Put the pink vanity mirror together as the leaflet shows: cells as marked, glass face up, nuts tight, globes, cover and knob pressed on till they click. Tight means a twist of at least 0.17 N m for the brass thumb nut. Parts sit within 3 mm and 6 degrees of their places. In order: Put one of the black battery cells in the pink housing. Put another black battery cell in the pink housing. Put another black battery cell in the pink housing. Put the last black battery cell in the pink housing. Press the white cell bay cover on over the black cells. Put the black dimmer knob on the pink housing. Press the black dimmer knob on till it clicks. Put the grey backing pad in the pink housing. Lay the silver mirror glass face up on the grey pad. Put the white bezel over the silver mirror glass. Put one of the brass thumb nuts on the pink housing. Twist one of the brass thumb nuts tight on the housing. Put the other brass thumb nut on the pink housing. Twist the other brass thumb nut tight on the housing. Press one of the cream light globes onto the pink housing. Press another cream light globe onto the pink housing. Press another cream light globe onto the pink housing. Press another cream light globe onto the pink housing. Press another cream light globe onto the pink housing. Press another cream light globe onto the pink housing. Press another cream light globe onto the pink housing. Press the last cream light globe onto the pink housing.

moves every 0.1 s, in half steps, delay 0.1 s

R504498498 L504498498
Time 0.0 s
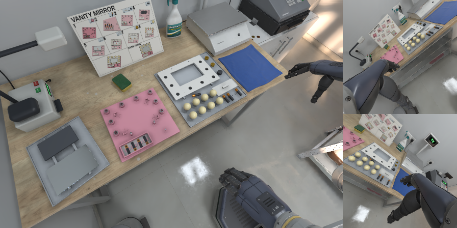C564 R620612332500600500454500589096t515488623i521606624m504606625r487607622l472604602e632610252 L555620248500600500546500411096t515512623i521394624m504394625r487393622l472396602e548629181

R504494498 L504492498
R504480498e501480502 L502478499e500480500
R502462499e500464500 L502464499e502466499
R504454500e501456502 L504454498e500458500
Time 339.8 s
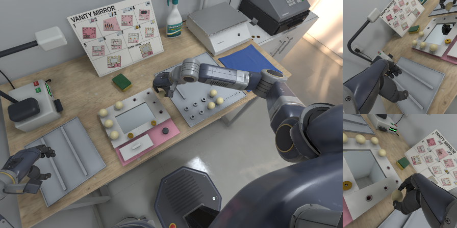C564 R491661355500600500412500548017t515524624i516568625m506545563r490542556l478542551e593617340 L402642268500600500517500401052t515486624i520421625m504419626r487419622l472418609e441631188

R390492492e391480505
R406496494e405482497
R427502496503498501500
R454510500
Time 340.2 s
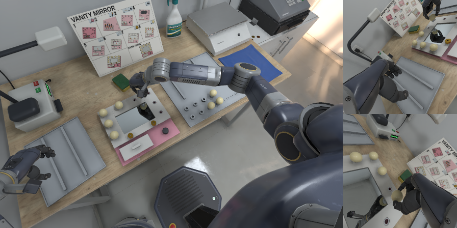C564 R466660354500600499412500547017t515524624i516568625m506545563r490543556l478542551e569613341 L402643268500600500517500401052t515486624i520421625m504419626r487419622l472418609e441631188

R478516500
R496512500
R503504501
hold
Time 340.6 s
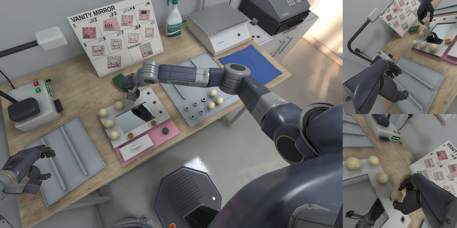C564 R459663353500600500412500547017t515524624i516568625m506545563r490543556l478542551e562613340 L402643268500600500517500401052t515486624i520421625m504419626r487419622l472418609e441631188

Rt503522493r500501500
hold
hold
hold
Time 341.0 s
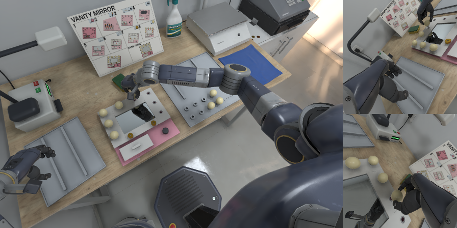C564 R459663354500600500412500547017t516524624i516568625m506545563r490543556l478542551e562613340 L402643268500600500517500401052t515486624i520421625m504419626r487419622l472418609e441631188

R504498500
hold
hold
hold
R502506499498502501500
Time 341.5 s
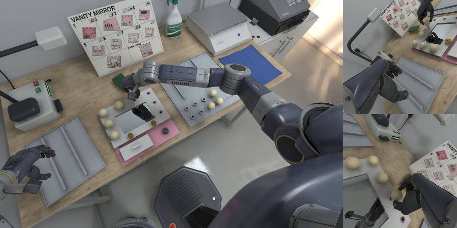C564 R459663354500600501412500547017t516524624i516568625m506545563r490543556l478542551e562613340 L402643268500600500517500401052t515486624i520421625m504419626r487419622l472418609e441631188

R502514499
R502518499
R504520498
R504516498
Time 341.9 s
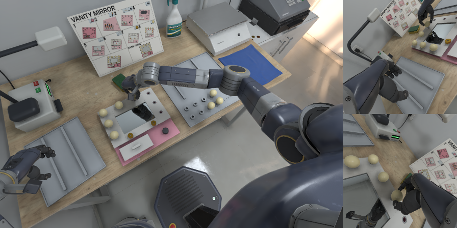C564 R459666354500600500412500547017t516524624i516568625m506545563r490543556l478542551e562615339 L402643268500600500517500401052t515486624i520421625m504419626r487419622l472418609e441631188

R504512498
R502512499
R504514498
R504518498
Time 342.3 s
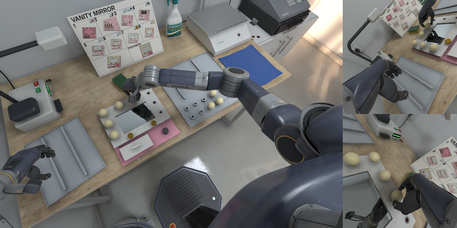C564 R459669354499600500412499547018t516524624i516568625m506545563r490543556l478542551e562616338 L402642268500600501517500401052t515486624i520421625m504419626r487419622l472418609e441631188

R504522498
R504526498
R504526500
Rt501523494
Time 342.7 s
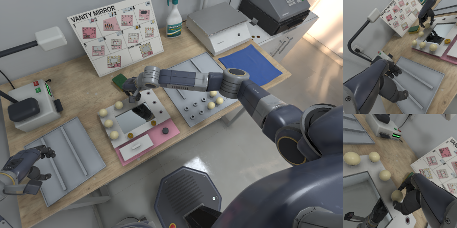C564 R459669354499600500412499547018t516523624i516568625m506545563r490543556l478542551e562617338 L402642268500600501517501401052t515486624i520421625m504419626r487419622l472418609e441631188

hold
R506516499
R506508499e502496504
R504502500
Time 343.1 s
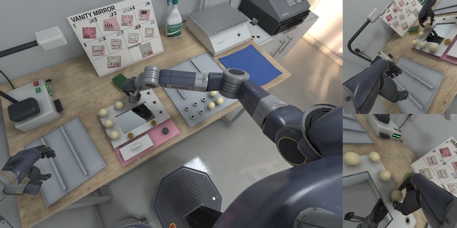C564 R459669354499600500412499547018t516523624i516568625m506545563r490543556l478542551e562617338 L402642268500600501517501401052t515486624i520421625m504419626r487419622l472418609e441631188

R506496498
R506496498
hold
hold
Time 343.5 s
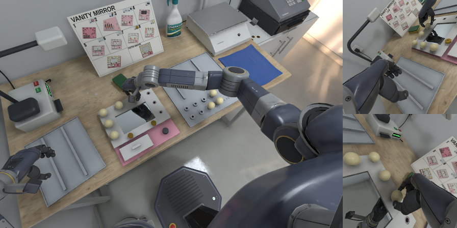C564 R459669354500600500412500547018t516524624i516568625m506545563r490543556l478542551e562616339 L402643269500600500517500401052t515486624i520421625m504419626r487419622l472418609e441631188

hold
R504496498t501516496i502483495
Rt500506499i500494499
R504494498t500499500i500501500
R504488500t500498500i500502500
R506466499t500497500i500503500
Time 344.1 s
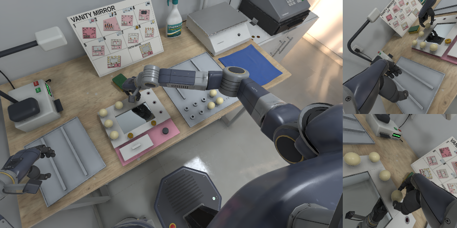C564 R459668354500600500412500547019t516523624i516570625m506545563r490543556l478542551e562615339 L402643268500600500517500401052t515486624i520421625m504419626r487419622l472418609e441631188

R516448497500498500500t500495500i500504500
R557452495500496500500t500493500i500506500m500499505r500498503l501498502e553488517
R600468494500494500500i500505500m500499506r500499503l500499502e596502516
R623486493500492500500m500500506r500498506l500498505e617516504
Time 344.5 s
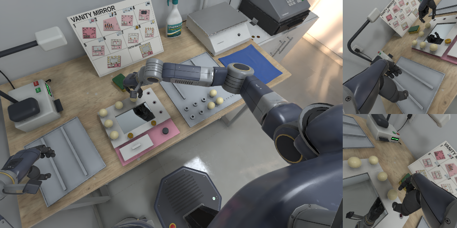C564 R465659353500600500411500546026t516518624i516574625m506544564r490543557l478541552e568613341 L402643268500600501517500401052t515486624i520421625m504419626r487419622l472418609e441631188

R631498490500490500500i499502500m500500506r500499504l500499504e622520491
R630504488497490499500m500500505e623520478
R628504489497490499500r500500502l500500502e622516465
R628504489499490498500r500500502e622512455
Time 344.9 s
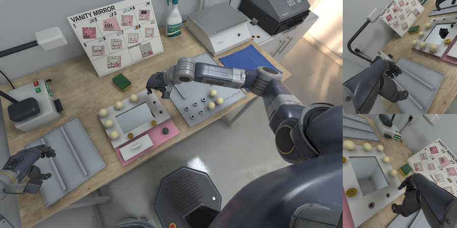C564 R492658352499600500408499540031t515515624i515578625m506544572r490541562l478539557e595617339 L402642268500600500517500401052t515486624i520421625m504419626r487419622l472418609e441631188

R631506490499490498500m500500501r500500502l501500502e617506444
R631506490499490498500r500500502e614500432
R629504491499490498500e608494421
R629504491499490498500l500500501e599490412
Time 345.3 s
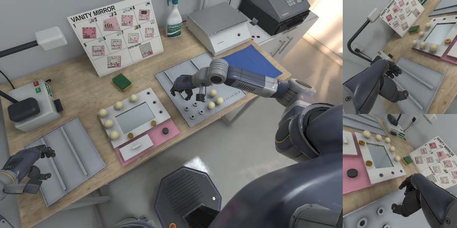C564 R520659349499600501406499534031t515515624i515578625m506544574r490541565l479539559e622619326 L402642268500600500517500401052t515486624i520421625m504419626r487419622l472418609e441631188

R626504490499490498500e588486406
R615506490497492499500e570486409
R599508493498492501500e551488420
R570514496500494500500
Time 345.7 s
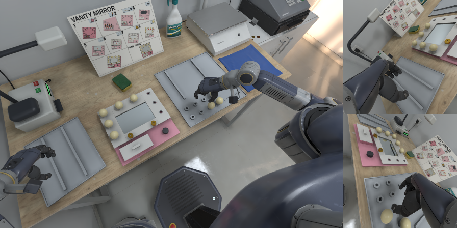C564 R547660347499600501404499527031t515515624i515578625m506544574r490541565l479539560e641616305 L402642268500600500517500401052t515486624i520421625m504419626r487419622l472418609e441631188

R540520498
R516514497
hold
hold
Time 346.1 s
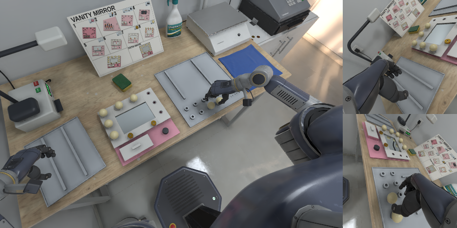C564 R557663347499600501403499525031t515515624i515578625m506544574r490541566l479539560e645617296 L402642268500600500517500401052t515486624i520421625m504419626r487419622l472418609e441631188

R502500499
R502502499
R500520500499498498500
R500536500
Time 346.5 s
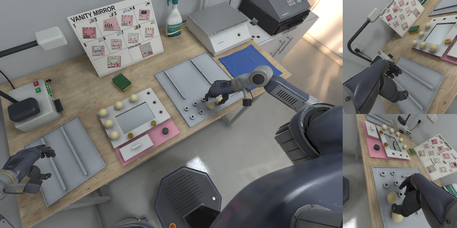C564 R557663347500600500403499525031t515515624i515578625m506544574r490541566l479539560e645617296 L402642268500600500517500401052t515486624i520421625m504419626r487419622l472418609e441631188

R500536500
R502528499
R502516499
hold
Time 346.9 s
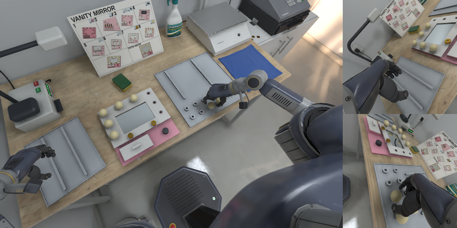C564 R557671347500600500403500524031t515515624i515578625m506544574r490541566l479539560e643620295 L402642269500600500517500401052t515486624i520421625m504419626r487419622l472418609e441631188

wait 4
R501498497
hold
hold
Rt499504500i500496500
Rt499505500i500495500
Ri500495500
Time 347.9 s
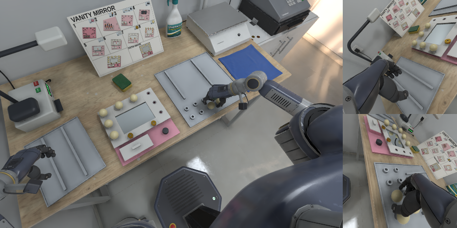C564 R557671347500600500403500524030t515516624i515577625m506544574r490541566l479539560e643620295 L402642268500600500517500401052t515486624i520421625m504419626r487419622l472418609e441631188

Rt500504500i500495500
Ri500495500
R499500498t500503500i500495500
Rt500503500i500495500
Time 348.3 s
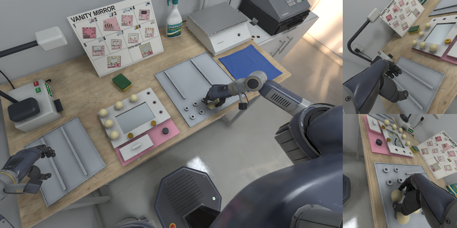C564 R557671347500600500403500524021t515521624i515571625m506544574r490541566l479539560e643620295 L402642269500600500517500401052t515486624i520421625m504419626r487419622l472418609e441631188

Rt500499500i500499500
Rt501508499i501491498m500500499r500500499l500500499
Rt502517496i503483495m500500497r500500497l500500497
Rt502523494i503478493l501500497
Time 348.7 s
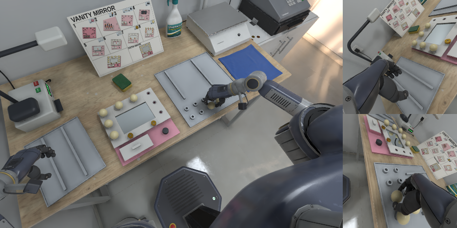C564 R557671347500600500403500524020t515522624i515569626m506544574r490541565l479539559e643620295 L402642268500600500517500401052t515486624i520421625m504419626r487419622l472418609e441631188

Rm500500497r500500497
R502496499t502522494i503478493m500500497r500500497l501501498
R500480500m500500497l501500498
R489464500m500500497r500500497l500500498
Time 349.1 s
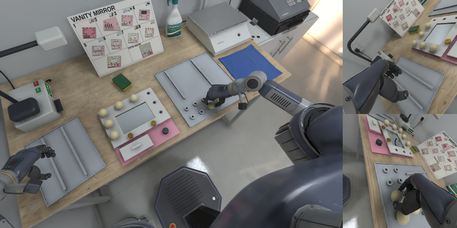C564 R557671347500600500403500524017t515523624i515567625m506544570r490541561l479540556e643620295 L402642268500600500517500401052t515486624i520421625m504419626r487419622l472418609e441631188

R457462505m500500497l500500498
R422470516m500500497r500501497l500500498e464492583
R400482521e444494598
R392490522t503523494m500500497l500501498e430500595
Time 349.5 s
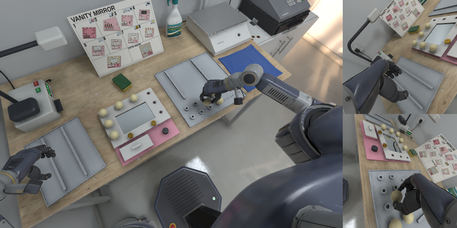C564 R548664349500600500403500524017t515523624i516567625m506544566r490541558l479540553e640618306 L403642268500600500517500401052t515486624i520421625m504419626r487419622l472418609e441631188

R389492521m500501498r499501499e420502588
R389492521e413500581
R389492521e407496572
R389492521501498502500m500500499r500501499l500501499e403492563
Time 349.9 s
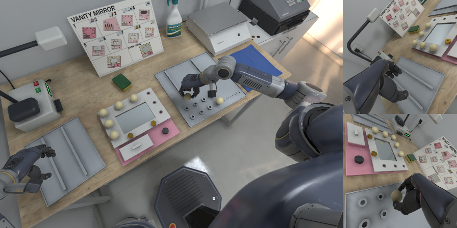C564 R523662354501600500403501524017t515524624i516567625m506545563r490542557l478541551e622617327 L402643269500600500517500401052t515486624i520421625m504419626r487419622l472418609e441631188

R390492523e399488554
R392494522e400484545
R396494522
R403494522
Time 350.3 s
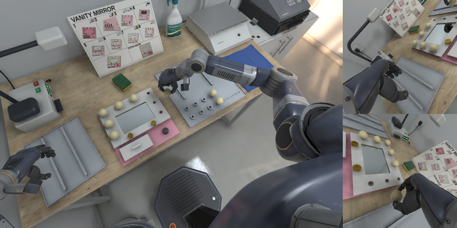C564 R498661359501600499403501523017t515524624i516567625m506545562r490543556l478542551e600614339 L402643269500600500517500401052t515486624i520421625m504419626r487419622l472418609e441631188

R418496517
R436502514
R463512509
R483518505
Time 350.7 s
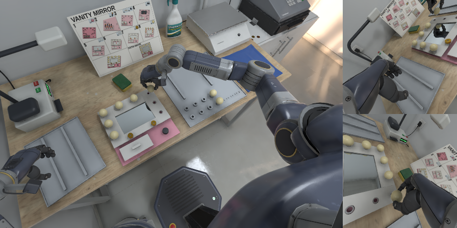C564 R479660364501600499403501523017t515524624i516567625m506545562r490543556l478542551e581612343 L402643268500600500517500401052t515486624i520421625m504419626r487419622l472418609e441631188

R497512503
hold
R504500500503500501500
hold
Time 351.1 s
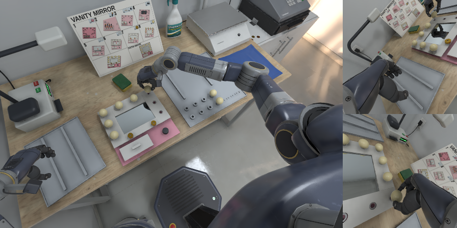C564 R476663364500600500403500523017t515524624i516567625m506545562r490543556l478542551e578613343 L402642268500600500517500401052t515486624i520421625m504419626r487419622l472418609e441631188

hold
R500506500
R500512500498500501500
R500516500e496500500
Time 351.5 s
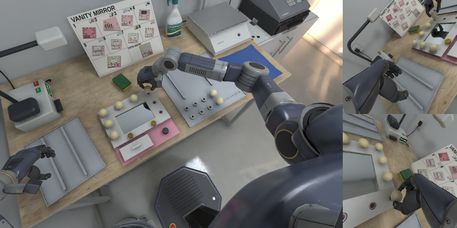C564 R476664365500600501403500523017t515524624i516567625m506545562r490543556l478542551e578613342 L402643268500600500517500401052t515486624i520421625m504419626r487419622l472418609e441631188

R503516501e496502500
R504514500
R502512499
R502512499
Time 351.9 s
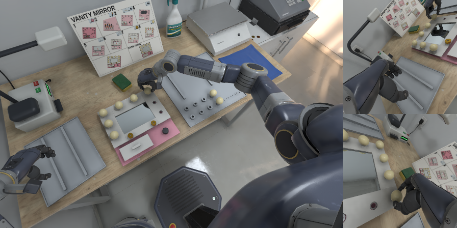C564 R476668365500600500403500523017t515524624i516567625m506545562r490543556l478542551e578614342 L402643268500600500517500401052t515486624i520421625m504419626r487419622l472418609e441631188

R504514498
R504518498
R504522498
R504524498
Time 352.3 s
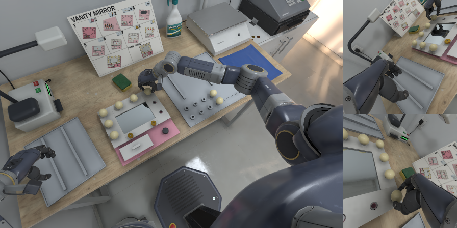C564 R476669365499600500403499523018t515523624i516567625m506545562r490543556l478542551e577615342 L402642268500600501517501401052t515486624i520421625m504419626r487419622l472418609e441631188

R502526499
hold
hold
R504516498
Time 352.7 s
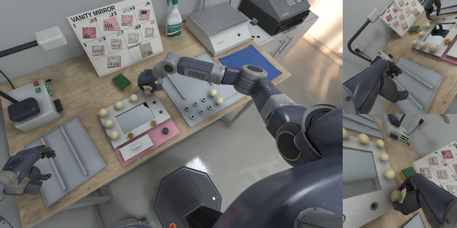C564 R476669365499600500403499523018t515523624i516567625m506545562r490543556l478542551e577615341 L403642268500600501517501401052t515486624i520421625m504419626r487419622l472418609e441631188

R504508498
R504500498
R504496498
R504496498
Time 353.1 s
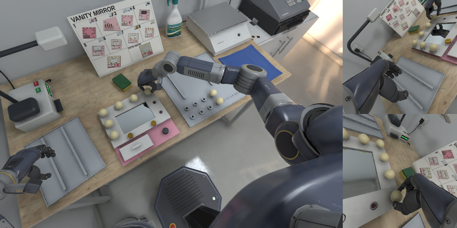C564 R476669365500600500403500523018t515523624i516567625m506545562r490543556l478542551e577615342 L402643269500600500517500401052t515486624i520421625m504419626r487419622l472418609e441631188

hold
hold
Rt501522494
hold
hold
R504496498
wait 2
